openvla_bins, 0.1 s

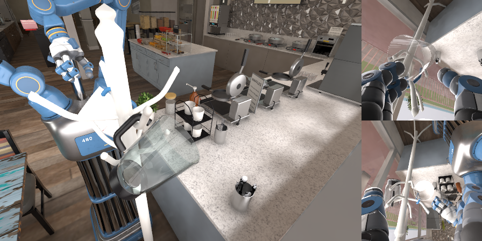R -575 -140 360, 45 63 63, -32 -54 78, 115, tips 0 -72 116, 15 70 117, -15 70 117. L -346 -164 591, 45 87 19, 21 -32 92, 48, tips 0 36 116, 15 -34 117, -15 -34 117. Camera 1749, 2 -83 -56

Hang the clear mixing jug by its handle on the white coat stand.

128 128 128 128 128 128 255 128 128 128 128 128 128 128 128 128 124 123 126 128 128 128 125 128 132 128 128 125 128 128 125 128
